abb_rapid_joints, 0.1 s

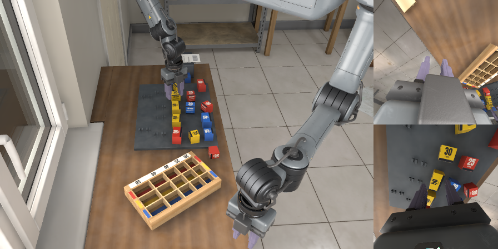R joints 21 74 -116 112 5 -37 22, 32 -375 103, 0 1 -100, -95 31 0, 45. L joints 5 -2 2 92 -21 -97 20, 460 213 204, 0 0 -100, 0 -100 0, 30. Torso joints 622. Base. Camera 895 374 946, -59 -46 -66, -63 78 1
T_ROB_R: MoveAbsJ [21.3,74.2,-116.3,112.2,5.0,-36.5,22.2], vmax, fine, tool0;
T_ROB_R: g_MoveTo 45.1;
T_ROB_L: MoveAbsJ [5.3,-2.4,1.5,91.6,-21.0,-97.3,19.8], vmax, fine, tool0;
T_ROB_L: g_MoveTo 30.3;
Set_torso [621.9];
Set_base [0.0,0.0,0.0];

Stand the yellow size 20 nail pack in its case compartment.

T_ROB_R: MoveAbsJ [15.1,76.1,-119.5,108.3,15.8,-30.9,17.4], vmax, fine, tool0;
T_ROB_L: MoveAbsJ [5.3,-2.3,1.4,91.6,-21.0,-97.2,19.8], vmax, fine, tool0;
Set_base [0.0,-0.2,0.0];
